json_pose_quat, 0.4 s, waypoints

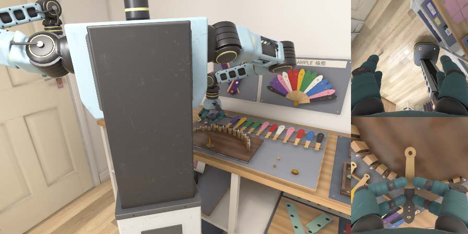R 382 -311 852, 1 -1 -100, 1 100 -1, 6, tips 19 -11 109, 19 12 109, -19 13 109, -19 -14 109. L 362 306 1165, 0 0 -100, 0 -100 0, 112, tips 19 66 131, 19 -66 131, -19 -66 131, -19 66 131. Base. Camera -574 8 1322, 91 -13 -40, -16 -99 -5
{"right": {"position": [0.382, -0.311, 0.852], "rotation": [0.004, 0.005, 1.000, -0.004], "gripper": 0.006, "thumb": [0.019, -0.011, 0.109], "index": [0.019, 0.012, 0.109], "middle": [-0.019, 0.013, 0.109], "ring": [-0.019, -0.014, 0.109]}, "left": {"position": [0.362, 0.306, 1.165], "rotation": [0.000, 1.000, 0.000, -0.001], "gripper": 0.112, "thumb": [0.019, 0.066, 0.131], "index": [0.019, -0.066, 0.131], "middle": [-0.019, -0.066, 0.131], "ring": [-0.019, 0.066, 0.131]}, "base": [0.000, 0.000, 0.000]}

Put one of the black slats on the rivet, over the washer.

{"right": {"position": [0.317, -0.246, 0.855], "rotation": [0.000, -0.194, 0.981, -0.002], "gripper": 0.000, "thumb": [0.019, -0.008, 0.107], "index": [0.019, 0.008, 0.106], "middle": [-0.019, 0.008, 0.106], "ring": [-0.019, -0.010, 0.107]}}
